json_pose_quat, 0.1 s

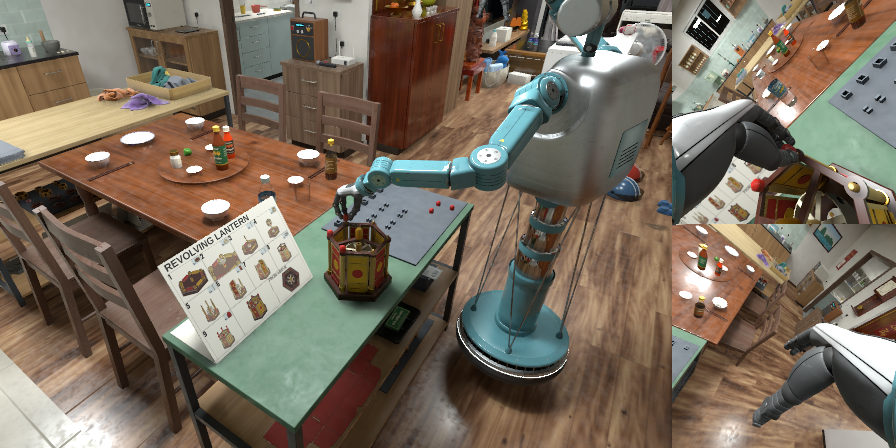R 460 -109 691, 0 0 -100, 100 0 0, 96, tips 15 -12 123, 21 106 124, 4 106 125. L 321 705 205, 6 6 -100, -96 -26 -7, 9, tips 15 -35 125, 22 -57 126, 3 -60 127. Base. Camera -550 1433 927, 65 -51 -55, -62 -79 0
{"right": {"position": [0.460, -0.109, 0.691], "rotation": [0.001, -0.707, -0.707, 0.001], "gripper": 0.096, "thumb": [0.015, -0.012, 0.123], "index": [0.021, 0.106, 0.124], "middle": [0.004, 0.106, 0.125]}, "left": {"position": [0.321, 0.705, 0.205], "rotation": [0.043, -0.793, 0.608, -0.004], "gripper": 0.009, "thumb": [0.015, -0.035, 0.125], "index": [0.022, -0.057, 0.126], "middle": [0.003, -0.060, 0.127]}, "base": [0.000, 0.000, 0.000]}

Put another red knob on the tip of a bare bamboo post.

{"left": {"position": [0.321, 0.705, 0.198], "gripper": 0.000, "thumb": [0.014, -0.045, 0.122], "index": [0.021, -0.053, 0.125], "middle": [0.004, -0.054, 0.125]}}
